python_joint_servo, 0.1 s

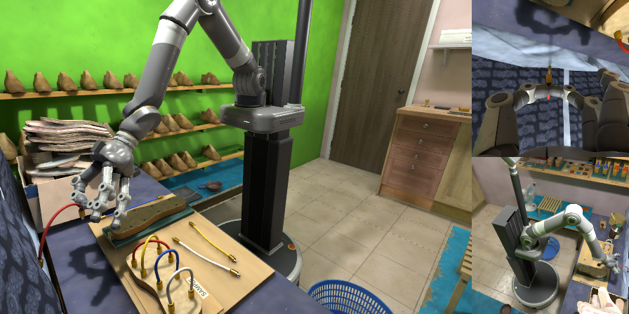R joints -10 44 -4 109 -18 -26 -65, 763 119 169, 71 22 -67, -29 96 0, 0, tips 0 -14 159, 30 95 176, 0 6 162, -30 95 176. Torso joints 798. Base. Camera 861 732 498, -66 -66 -36, -71 70 3
arm.servo_j([-0.169, 0.763, -0.065, 1.908, -0.308, -0.462, -1.143])
arm.gripper.move(0.000)
arm.move_thumb(0.000, -0.014, 0.159)
arm.move_index(0.030, 0.095, 0.176)
arm.move_middle(0.000, 0.006, 0.162)
arm.move_ring(-0.030, 0.095, 0.176)
torso.move(0.798)
base.move(0.000, 0.000, 0.000)

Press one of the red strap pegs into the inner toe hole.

arm.servo_j([-0.195, 0.803, -0.093, 1.931, -0.239, -0.533, -1.153])
arm.move_thumb(0.000, 0.001, 0.149)
arm.move_middle(0.000, -0.017, 0.145)
arm.move_ring(-0.030, 0.094, 0.176)
